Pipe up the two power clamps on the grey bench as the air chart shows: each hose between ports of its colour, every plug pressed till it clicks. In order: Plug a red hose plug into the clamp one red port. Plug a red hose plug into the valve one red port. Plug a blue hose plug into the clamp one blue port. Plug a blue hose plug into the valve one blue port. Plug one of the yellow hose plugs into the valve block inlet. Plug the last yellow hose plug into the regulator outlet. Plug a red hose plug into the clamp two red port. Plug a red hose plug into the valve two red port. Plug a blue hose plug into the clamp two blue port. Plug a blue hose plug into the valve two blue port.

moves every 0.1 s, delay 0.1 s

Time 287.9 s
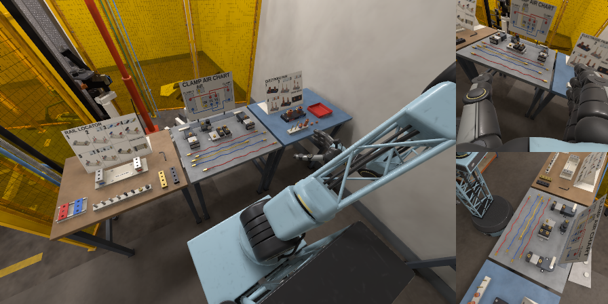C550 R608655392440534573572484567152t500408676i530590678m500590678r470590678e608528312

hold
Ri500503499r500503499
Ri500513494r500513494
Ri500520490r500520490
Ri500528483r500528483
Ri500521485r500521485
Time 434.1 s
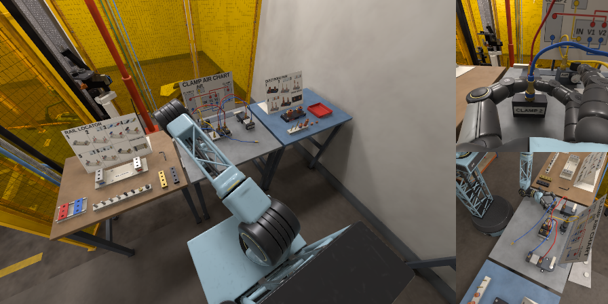C550 R440707455457501590590500543010t500480658i530596676m500514661r470595676e450594372

R505498490t500489500i500520488m500513499r500520488
R509496479t500493500i500520488r500519488
R509496465t500498499i500515489m500504500r500514490e491497491
R507498457i500509493r500510493
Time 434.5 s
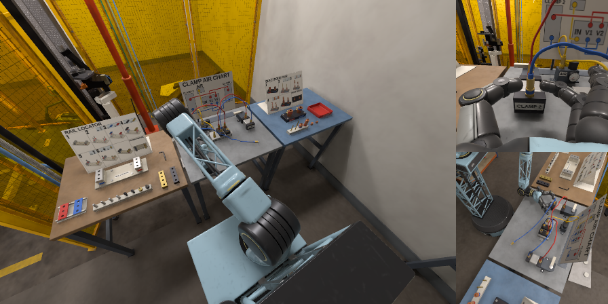C550 R442706450457501590590500543032t500470658i530615665m500526660r470613666e450593371

R510497462498498495500t500501500i500504496r500507495
R516494473495497489500i500503497
R521491482492495486500i500505496r500501499
R524490488491495485500i500503497r500501499
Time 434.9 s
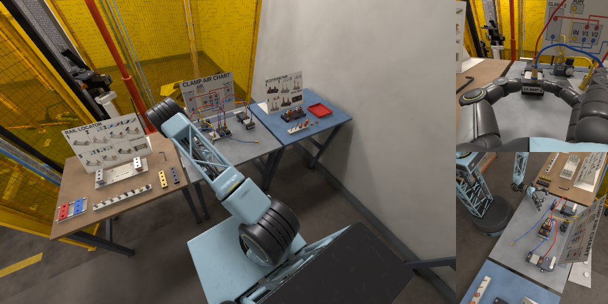C550 R447705435455508589589494546033t500471658i530620661m500527660r470624658e446588366

R528490493491494485500r500502498e506466488
R531491496491494485500i500505496e509467490
R533491499491494485500i500505496r500503497e514466493
R535491502490494485500e518466495
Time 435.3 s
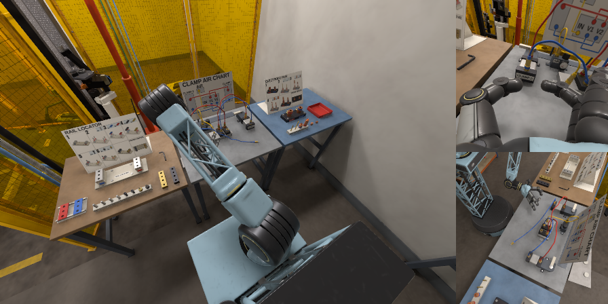C550 R460701431451532581581481556032t500471658i530620661m500526660r470622659e451570361

R538492504490493485500i500503497e519467496
R539492506490493485500e522469497
R541493509490493485500e524471499
R542493511490493485500i500501499e525473500
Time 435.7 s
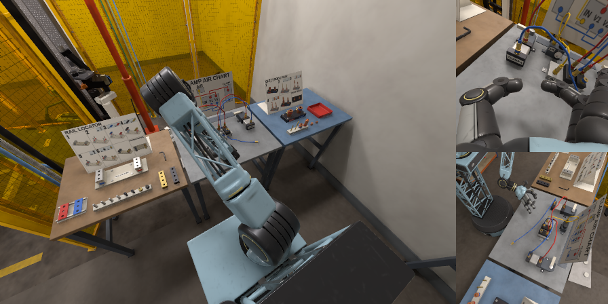C550 R476698433453553571569473567032t500471658i530624658m500526660r470622659e460558361

R543494513489492486500e524477502
R543494515489492486500e524481503
R544495516489492486500e523485505
R545496517490492486500e522490507
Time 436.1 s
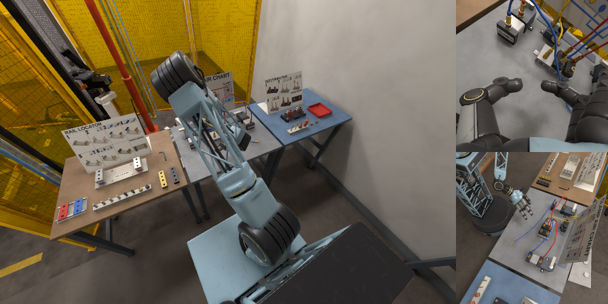C550 R494696438458571556555471578032t500471658i530624657m500526660r470622659e470550363

R546498519490492486500e519496510
R546499520490491486500e516503513
R546500520490491486500e513510516
R545502520490490487500e508516518
